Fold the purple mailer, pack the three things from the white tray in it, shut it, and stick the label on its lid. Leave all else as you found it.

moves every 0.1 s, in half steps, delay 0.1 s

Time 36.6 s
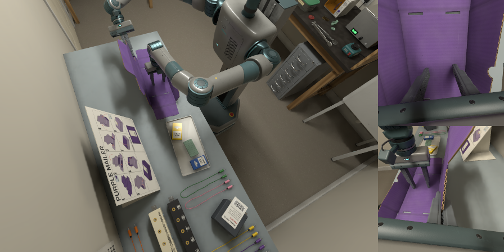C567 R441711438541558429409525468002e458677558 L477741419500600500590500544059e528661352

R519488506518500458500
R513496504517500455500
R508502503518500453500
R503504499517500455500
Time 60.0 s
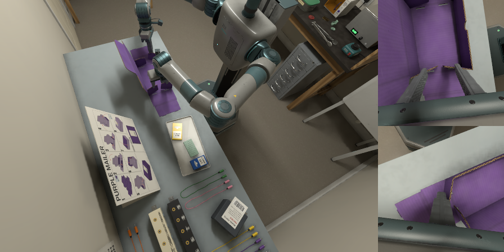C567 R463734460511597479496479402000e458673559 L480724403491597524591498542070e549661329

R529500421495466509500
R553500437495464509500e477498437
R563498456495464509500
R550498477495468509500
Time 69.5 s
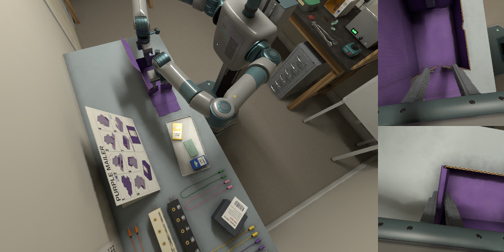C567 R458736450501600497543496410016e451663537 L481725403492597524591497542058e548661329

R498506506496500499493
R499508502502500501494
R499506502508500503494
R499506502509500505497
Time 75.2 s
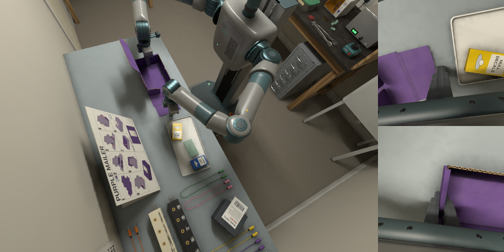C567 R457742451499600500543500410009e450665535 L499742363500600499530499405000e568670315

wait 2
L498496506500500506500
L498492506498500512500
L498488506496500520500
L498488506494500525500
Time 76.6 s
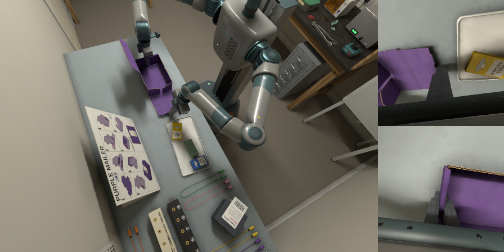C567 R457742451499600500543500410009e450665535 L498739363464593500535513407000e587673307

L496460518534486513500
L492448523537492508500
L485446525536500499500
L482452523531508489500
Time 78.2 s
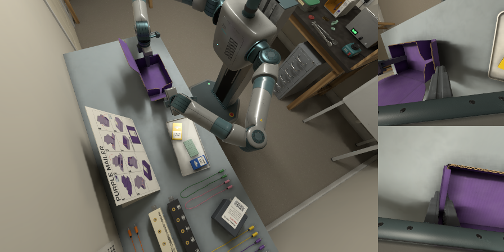C567 R457742451499600500542500409009e450665535 L491719376474580554534560428000e587677308

L494500519509502509500e511514497
L488502536518502521535
L482512549527502528500
L477520558531502527535
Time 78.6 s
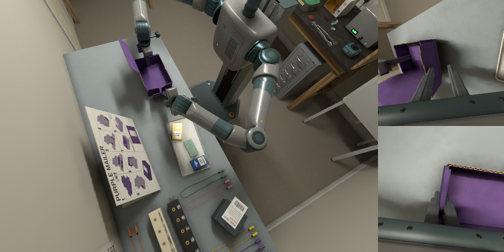C567 R457742451499600500542500409009e450665535 L489719381467572562527570433035e589681307

L473528563527502522500
L470528566521502513524
L468518571
L468504571501500496483e439500518
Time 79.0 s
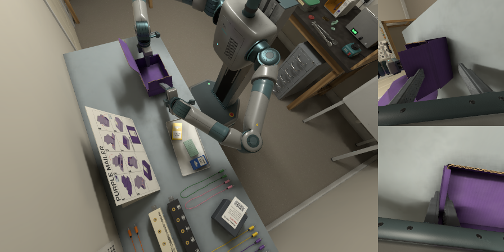C567 R457742451499600500542500409009e450665535 L484724392462559571519581444088e587692310

L474498559489500490500e429466516
L482498542478498484500
L485496531474498483500
L487498527471498480486
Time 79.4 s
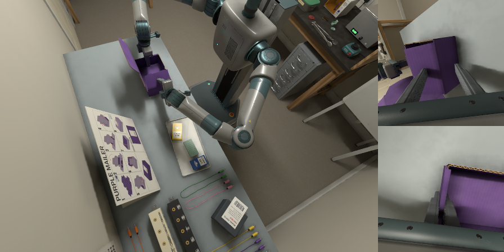C567 R457742451500600500542500409009e450665535 L481724401466568565525573437071e575685313

L491504520471498480500
L494510511468498481500
L497512508468500481500
L498512506466500480500
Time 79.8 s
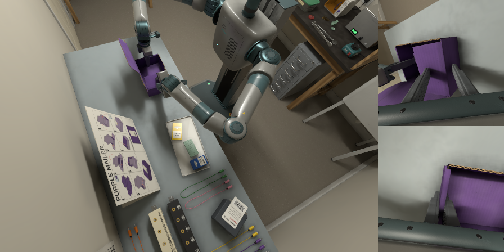C567 R457742451500600500542500409009e450665535 L479725404475582551533557425057e563674318

L499514504466500480500
L499514504466498480500
L499522502466498480500
L501530498464500482494
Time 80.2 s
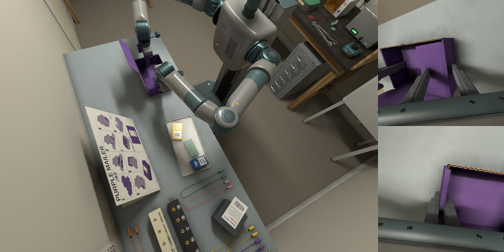C567 R457742451500600500542500409009e450665535 L479727405485593533539536416057e552666326

L504536493463500484500e437460557
L506536489461500483488
L506540487461500483500
L506542489466500482490
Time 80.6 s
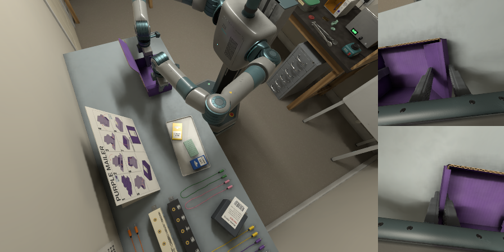C567 R457742451500600500542500409009e450665535 L479734403495599511542512410040e542659336

L507530485477500488500
L506518489489500494490
L506504487
L506504487498500499490
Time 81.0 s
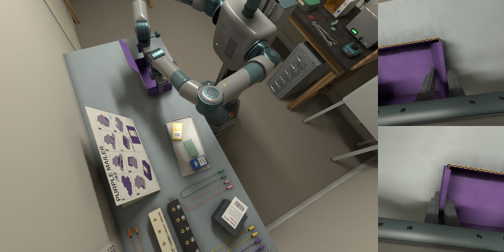C567 R457742451500600500542500409009e450665535 L480737402500600501542501409025e538658340

L506504487498500499490
L506506489500500500490
L505506491503500503490
L504506493507500504491
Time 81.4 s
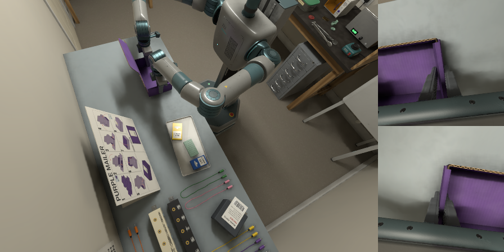C567 R457742451500600499542500409009e450665535 L480736401499600504542504409015e540658338

L504506495503500503492
L503506497498500499494
L503506499494500498495
L503506499493500496497
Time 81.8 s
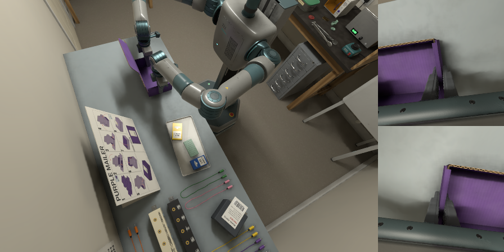C567 R457742451500600500542500409009e450665535 L481737400499600503542503409010e540658338

hold
L500508500496500499500
L502516501
L502526501
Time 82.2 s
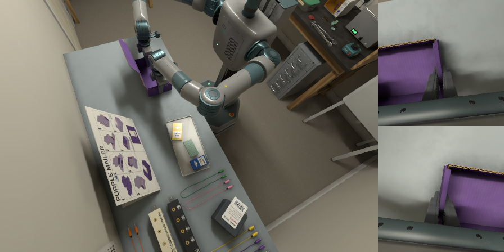C567 R457742451500600500542500409009e450665535 L481737400500600500542500409009e539658339

L502536501
L502542501
L502540501503500499503
L502536501
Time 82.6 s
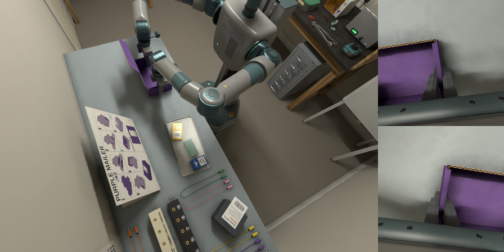C567 R457742451500600500542500409009e450665535 L481740400500600499542499409012e538660339

L500524500500500500496
L500514500500500500500
hold
hold
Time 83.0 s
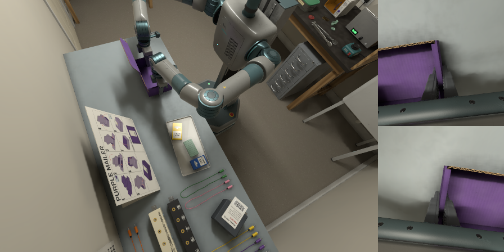C567 R457742451500600500542500409009e450665535 L481742400500600500542500409010e538661339

hold
R500500500500500500500 L500500500500500500500
hold
hold
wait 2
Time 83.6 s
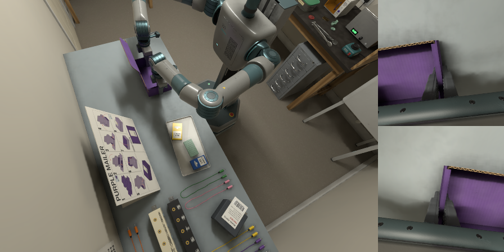C567 R457742451500600499542500409009e450665535 L481742400500600501542500409010e538661339

R502506501 L503502499
R503512503 L501506496
R503514503 L501510496
L501514496
R503514503503498499500
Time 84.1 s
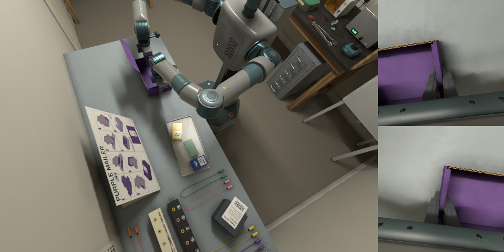C567 R457742451500600499542500409009e450665535 L481742400500600501542501409010e538661339

hold
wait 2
R501500498500500500500 L501500498500500500500
hold
hold
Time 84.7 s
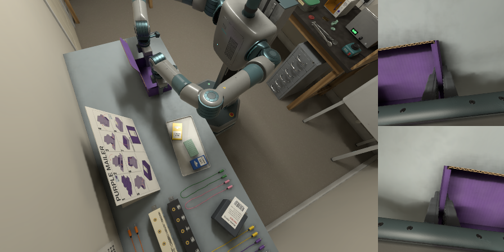C567 R457742451500600499542500409009e450666535 L481742400500600501542501409010e539661339

hold
hold
R503498499 L503498499
hold
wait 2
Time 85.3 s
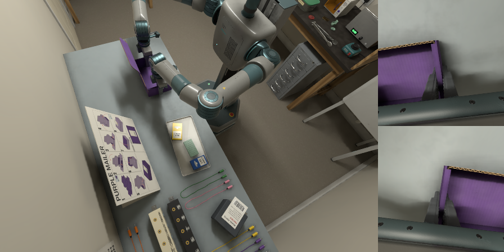C567 R457742451500600499542500409009e450665535 L480742400500600501542501409010e539661338

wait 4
R502498501500500500515 L502498501500500500514
hold
hold
hold
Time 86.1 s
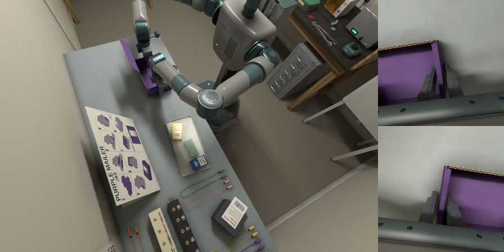C567 R457741451500600499542499409024e450665535 L480741400500600501542501409024e539661338

R503496499 L503498499
R504470499502500501500 L503472499497500501500
R504432501 L504434499
R504396501 L504396501
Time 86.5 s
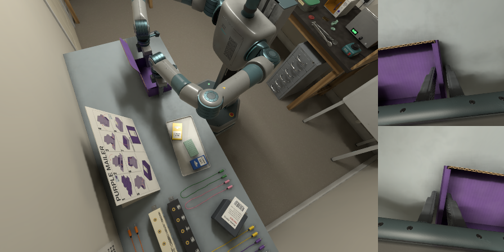C567 R457737451500600500542500409024e451663535 L480737400500600500542500409024e539658339

R504378501 L504378501
R499404508 L507402492
R492450518e507476517 L513448479
R490496522 L514496477
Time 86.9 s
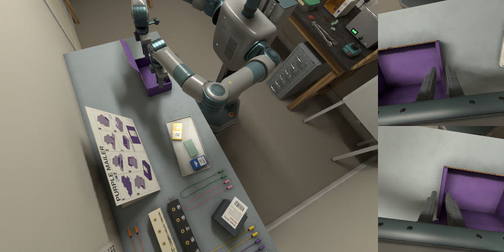C567 R456720452500600500542500409024e452655537 L481720399499600500542500409024e541649338

R494520513 L510522484
R501532504 L504534495
R502534501 L503534499
R502524501 L503526499
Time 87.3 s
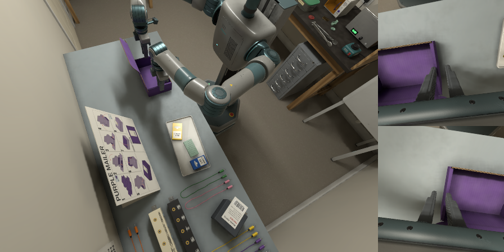C567 R455723454500600500542500409024e452657539 L482723397499600500542501409024e542651337

R502524501
hold
hold
hold
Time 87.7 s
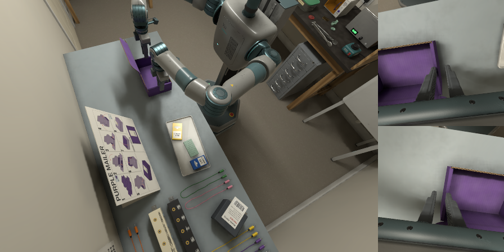C567 R455723454500600499542499409024e452657539 L482723397498600501542501409024e542652336

hold
R500468506504506499500 L506470494497496497500e503472505
R498418512504516499526 L513424485497488497500e514446503
R494390523502538501500 L535414459498466499500e543440479
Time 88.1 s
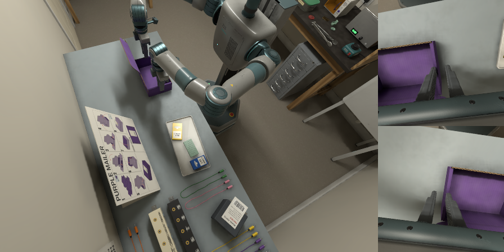C567 R454719454501600500539500408033e453655539 L482720396500600500544500410024e543648336

R496394537501558503500 L562438428500444500540
R494420542501574503500 L575482394500430500540
R488438542502578501500e518468535 L575508375500428500534
R485450544500580500500e518474535 L574522367501430498500
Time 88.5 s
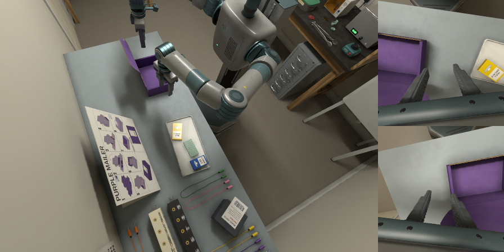C567 R453703461500600500499500400050e456647545 L493713379499600500575500434066e559644325

R485452544500580500500e518476535 L575524365501430498500
R487450546500580500500e518480535 L575522365500430500500
R490452543500574500500e516482528 L575522365498430499500
R494466532500550500500e511490518 L575520365498430499500
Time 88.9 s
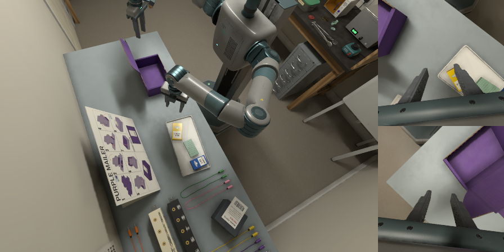C567 R450694470500600500451500413050e460643553 L506717355499600500596501472066e580647313

R497484514500524500500e504494506 L575522365499428497500
L575522363500428500500
L575522363500430500500
L575522365498432499500e599520482
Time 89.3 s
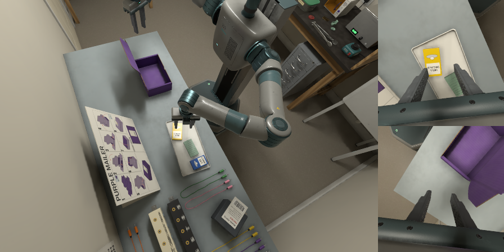C567 R450692471500600500442500418050e460642554 L519721330500600501599500516066e601652306

R502498501 L572520374498438499500
L550512413498458499500
L525506458
hold
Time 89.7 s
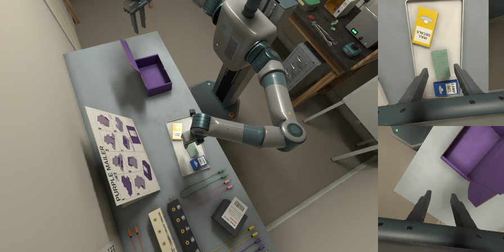C567 R450692471500600500443500418050e460642554 L528724312500600501590500544066e613654304

hold
hold
hold
hold
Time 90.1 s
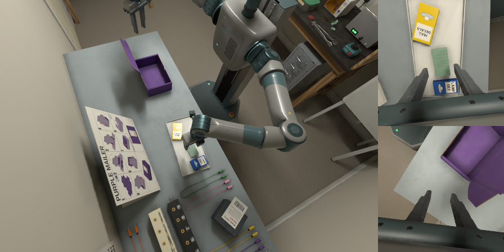C567 R450692471500600500443500418050e460642554 L528724312500600500590500544066e613654304

R503496503 L503496503
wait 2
R503498503
L501498503
hold
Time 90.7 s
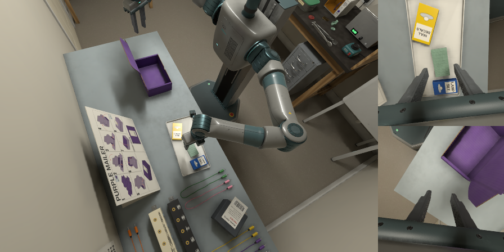C567 R450692471500600500443500418050e461642554 L528724312500600500590500544066e613654304

hold
L501544503
L499586502500498500500
L500596500
L500572500
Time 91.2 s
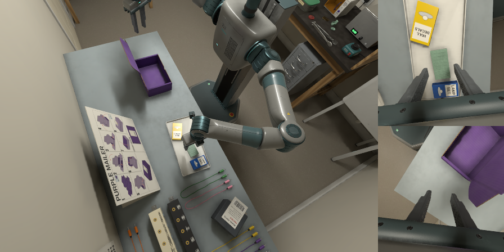C567 R450692472500600500443500418050e461642554 L528733313500600500589500545066e612659304

L502538501
hold
hold
L501498503500500500476
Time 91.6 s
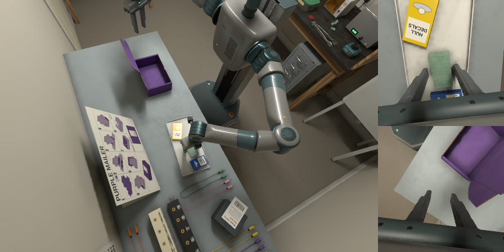C567 R450692471500600500443500418050e461642554 L528740313500600500589500545066e612661303

hold
hold
hold
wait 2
L494456511500506500504e491476503
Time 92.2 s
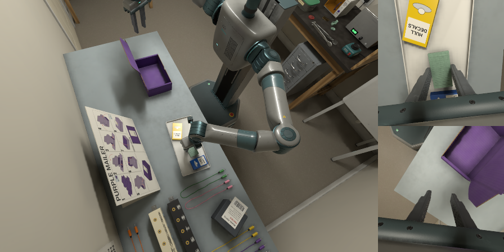C567 R450692471500600500443500418050e461642554 L528740313500600500589500545049e612661303

L488418523500514500500
L475404544499526502500
L466422563500536500500
L461438573500544500500
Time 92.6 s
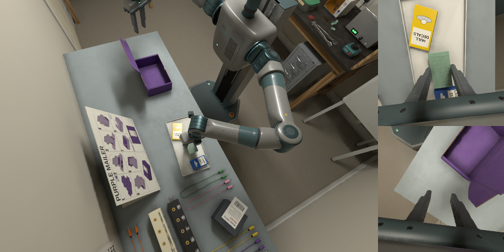C567 R450692472500600500443500418050e461642554 L525728318500600500594500535049e608655305

L458444576500546500500
L457452578500544500500e434468516
L456458582500544500500e430466519
L454468586500544500500
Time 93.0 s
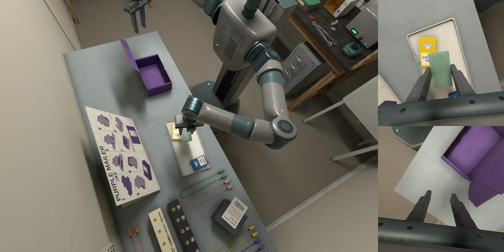C567 R450692471500600500443500418050e461642554 L517719331500600500600500508049e597649307

L453478590500546500500
L452488592500546500500
L454496594502544501500
L454500594502544501500
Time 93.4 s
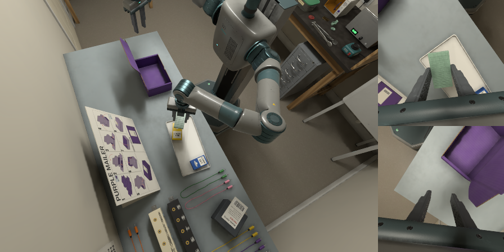C567 R450692472500600500443500418050e461642554 L508715348500600499598500479049e583646312

L453502596502544501500e415496535
L451502595500544500500e413492540
L451504595500544500500
L451504595500546500500
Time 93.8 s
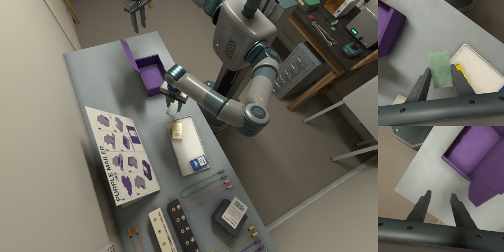C567 R450692472500600500443500418050e461642554 L500716365501600499588499453049e568645319

L453504596502546501500
L449504601502544501500
L446504604501542503500e411502565
L444502610501536503500
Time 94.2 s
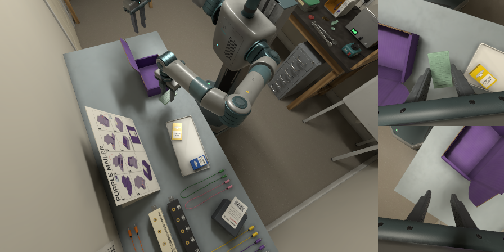C567 R450692472500600500443500418050e461642554 L491717383501600500572499430049e552646329

L442502611499532502500
L441502613500526500500
L441502613500520500500
L441502613501518503500
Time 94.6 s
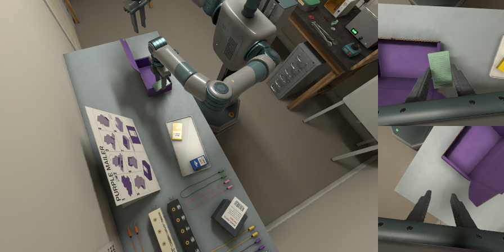C567 R450692472500600500443500418050e461642554 L480718403501600499557499418049e536646345

L441502613501516503500e430506597
L439502613501516503500e431508606
L442506609501516503500e437510606
L450530593501514503500
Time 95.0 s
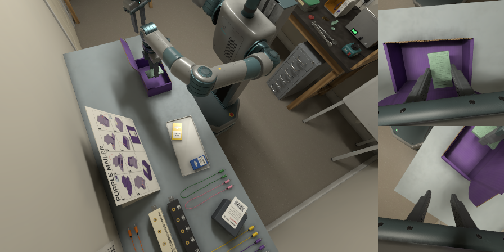C567 R450692472500600500443500418050e461642554 L469719424501600500548499412049e524647363

L461560571501512503500
L478592539
L493608515
L502590501
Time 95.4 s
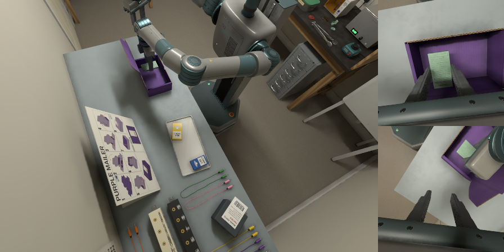C567 R450692472500600500443500418050e461642554 L462731436501600500542500409049e518656373

L504558499
L504526499
hold
hold
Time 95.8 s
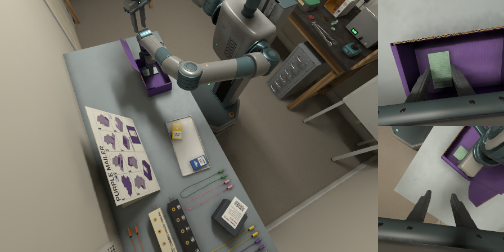C567 R450692472500600500443500418050e461642554 L462741436500600500542500409049e518661372

L503502499
hold
L503498499
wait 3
L503498499500500500510
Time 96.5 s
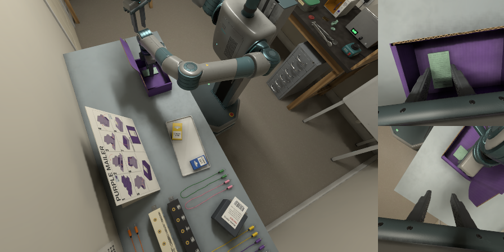C567 R450692472500600500443500418050e461642554 L462741436500600500542500409049e518661372

L503498499500500500509
L502494501
L502454501
L504402499
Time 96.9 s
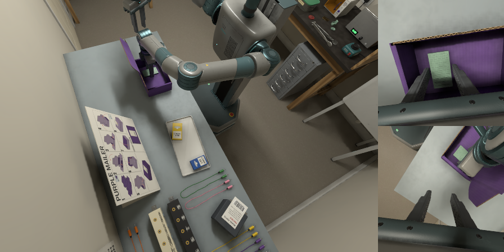C567 R450692472500600500443500418050e461642554 L462739436500600500542500409058e518660372

L514368484499498502500
L532368462500496500500
L554402427500492500500
L575442396501488498500
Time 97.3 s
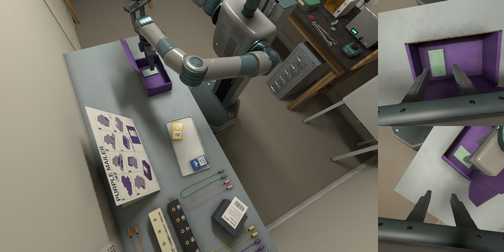C567 R450692472500600500443500418050e461642554 L466717430499600500544500410058e523647366

L590472376501486498500e579480379
L595482367501484498500e590484376
L595486367500482500500e599488381
L593490367499480497510e603498389
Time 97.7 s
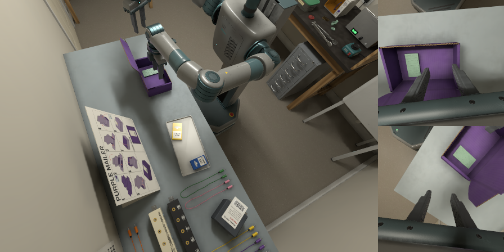C567 R450692472500600500443500418050e461642554 L482713407499600500553501415058e539643343

L586500362499468497500e609504395
L577510357501452498500e610510406
L568524354501436498500e609518414
L560530353501426498500e605524425
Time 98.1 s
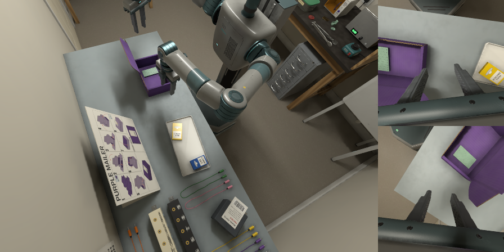C567 R450692472500600500443500418050e461642554 L495714382499600500573501432068e559644324

L553536353499422497500e602526435
L551536355498420499500e601528443
L551536355498420499500e599528451
L550536356498422499500e594530458
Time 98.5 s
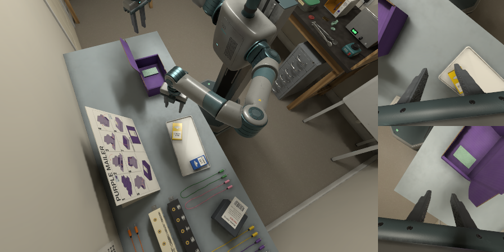C567 R450692472500600500443500418050e461642554 L504721355500600500597500475068e578649313

L540526393500442500500e566520474
L523514444
L508502484
hold
